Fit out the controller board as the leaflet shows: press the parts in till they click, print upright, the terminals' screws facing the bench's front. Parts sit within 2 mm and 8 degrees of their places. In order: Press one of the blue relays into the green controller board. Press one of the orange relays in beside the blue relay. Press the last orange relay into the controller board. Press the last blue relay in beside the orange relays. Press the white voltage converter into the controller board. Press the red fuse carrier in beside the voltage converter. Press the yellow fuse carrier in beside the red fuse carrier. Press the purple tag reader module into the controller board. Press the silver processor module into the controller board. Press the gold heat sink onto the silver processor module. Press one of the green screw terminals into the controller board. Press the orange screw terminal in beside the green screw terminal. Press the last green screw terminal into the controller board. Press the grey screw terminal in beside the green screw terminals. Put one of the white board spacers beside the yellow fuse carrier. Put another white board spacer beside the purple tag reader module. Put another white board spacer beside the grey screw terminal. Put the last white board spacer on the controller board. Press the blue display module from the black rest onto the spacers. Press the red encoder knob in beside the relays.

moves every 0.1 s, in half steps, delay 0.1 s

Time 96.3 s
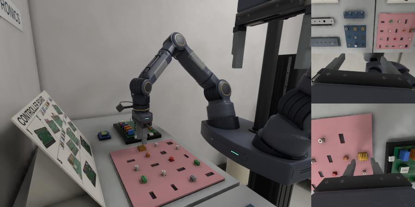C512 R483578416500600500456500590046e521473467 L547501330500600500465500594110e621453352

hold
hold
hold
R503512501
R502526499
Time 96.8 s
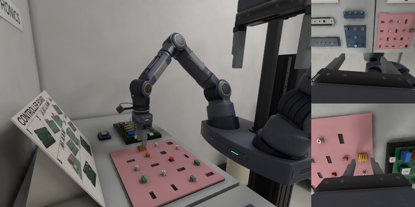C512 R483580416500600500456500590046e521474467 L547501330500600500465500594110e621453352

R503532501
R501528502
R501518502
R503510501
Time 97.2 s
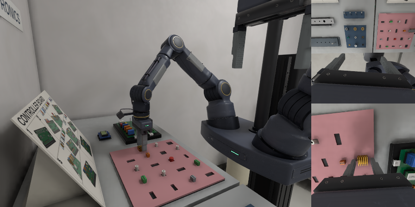C512 R483586416500600500456500590046e519476465 L547501330500600500465500594110e621453352

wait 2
R500498500
R500498500501500502460
R500498500501500502460e496504506
R503498501500500500460e496504506
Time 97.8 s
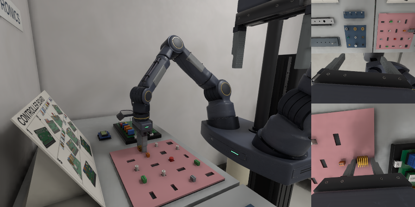C512 R483587416500600500456500590046e518477464 L547501330500600500465500594110e621453352

hold
hold
hold
R501500502500500500460
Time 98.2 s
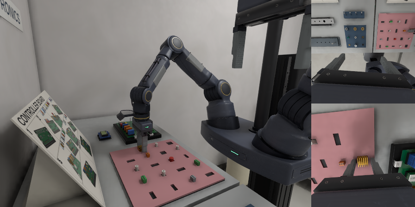C512 R483587416500600500456500590042e518477465 L547501330500600500465500594110e621453352

R501500502500500500470
hold
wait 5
R501484502
R501466504
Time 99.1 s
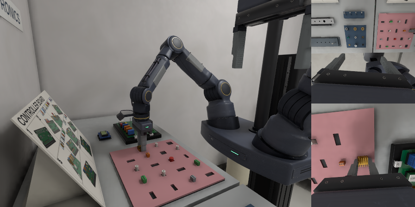C512 R483587416500600500456500590029e518477465 L547501330500600500465500594110e621453352

R499446511
R499440523
R497440547
R494452571
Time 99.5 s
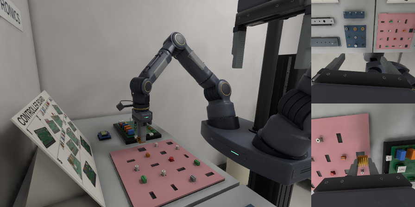C512 R483576420500600500456500590029e521473469 L547501330500600500465500594110e621453352

R490468590
R488480599500500500500
R490492602
R490498596
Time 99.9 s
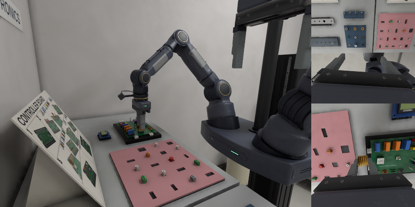C512 R481571435500600500456500590029e527468481 L547501330500600500465500594110e621453352

R491508581
R495518556
R499522530
R499520511
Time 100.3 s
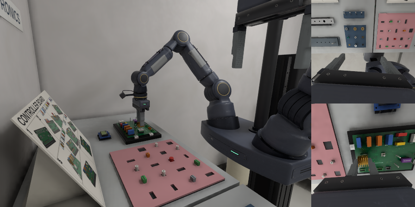C512 R479573453500600500456500590029e530467488 L547501330500600500465500594110e621453352

R500512500
R502504499
hold
hold
hold
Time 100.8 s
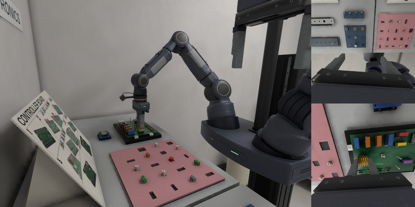C512 R479575453500600500456500590029e529468488 L547501330500600500465500594110e621453352

hold
R503504501
R503508501
R503510501
R503508501
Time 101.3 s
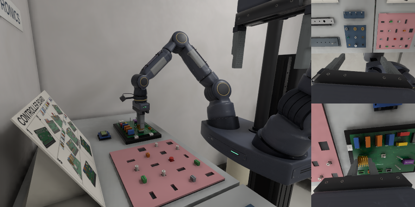C512 R479576453500600500456500590029e528468488 L547501330500600500465500594110e621453352

R503508501
R503508501
R503510501
R501508502
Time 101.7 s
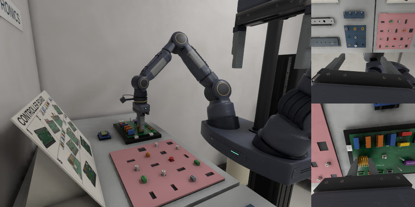C512 R479578453500600500456500590029e528468488 L547501330500600500465500594110e621453352

R501508502
hold
hold
R503504501
R503500501500500500514
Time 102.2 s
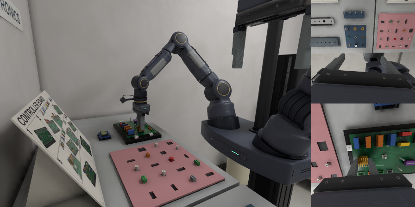C512 R479578453500600500456500590029e527469488 L547501330500600500465500594110e621452352

R503500501500500500507
hold
hold
hold
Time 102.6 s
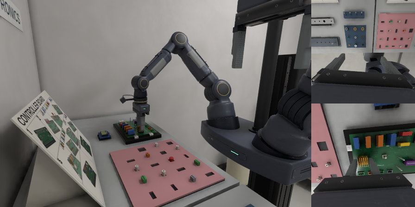C512 R479578453500600500456500590036e527469488 L546501330500600500465500594110e621453352

hold
R501480502
R504462499
R516450484
R531452467
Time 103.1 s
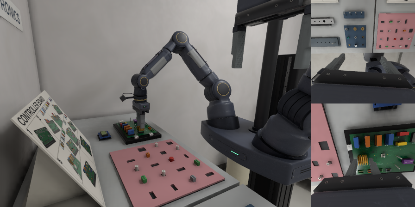C512 R479576453500600500456500590036e529467489 L546501330500600500465500594110e621453352

R549464446
R563482431
R571494422
R574498419e506494473
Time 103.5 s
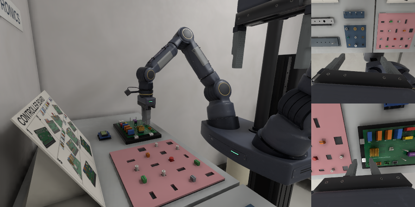C512 R488567443500600500456500590036e535463486 L547501330500600500465500594110e621453352

R575500421
R575500421
R573498421
R573500421
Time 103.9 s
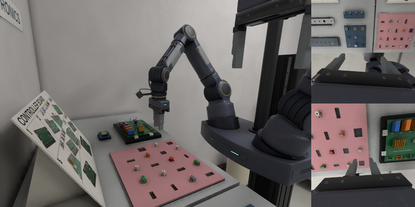C512 R503567426500600500456500590036e536461479 L547501330500600500465500594110e621453352

R571504422
R571506422
R571510422
R571514422
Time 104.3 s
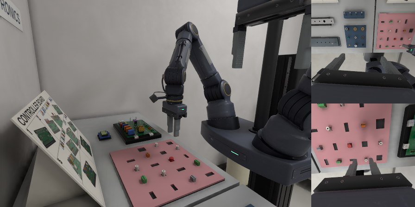C512 R517568409500600501456500590036e536461468 L547501330500600500465500594110e621453352

R570524424
R564530433
R552536447
R533536466
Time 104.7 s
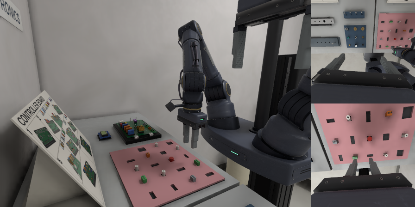C512 R531573393500600501456499590036e537464453 L547501330500600500465500594110e621453352

R516532484
R507522496
R501510502
hold
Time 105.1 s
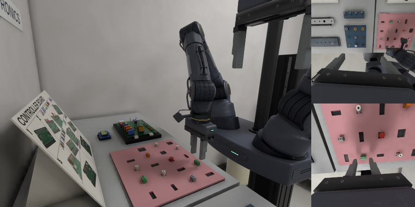C512 R536579388500600500456500590036e537467445 L547501330500600500465500594110e621453352

R501500504
hold
hold
hold
R501512502
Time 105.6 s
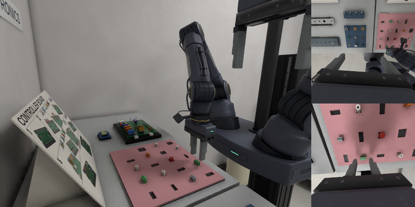C512 R536580389500600500456500590036e537467445 L547501330500600500465500594110e621453352

R501524502
R501530502e486516484
R501526502
R501520502
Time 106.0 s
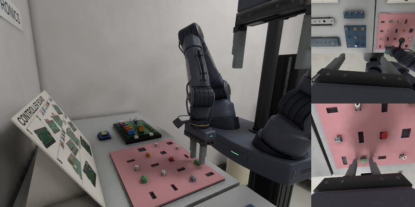C512 R536585388500600500456500590036e536469443 L547501330500600500465500594110e621453352

R501510504
hold
R503500501
hold
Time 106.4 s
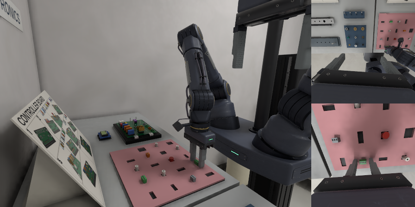C512 R536587389500600500456500590036e535470441 L547501330500600500465500594110e621453352

R501498502500500500464
R501498502
hold
hold
hold
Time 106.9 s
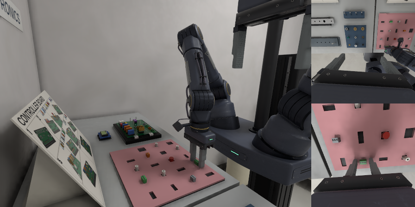C512 R536587388500600500456500590032e535470441 L547501330500600500465500594110e621453352

hold
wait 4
R501484502
R499466504
R491452518
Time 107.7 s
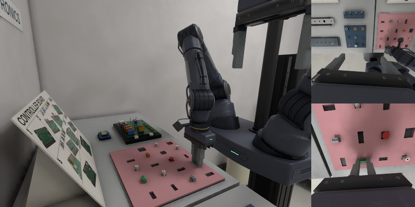C512 R536586388500600500456500590019e535470441 L547501330500600500465500594110e621453352

R481450538
R464454563
R451460581
R445470594
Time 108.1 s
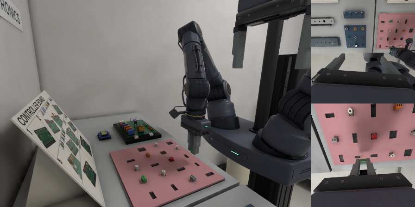C512 R532576395500600500456500590019e536464453 L547501330500600500465500594110e621453352

R442478599
R440486600
R442492599
R442496597
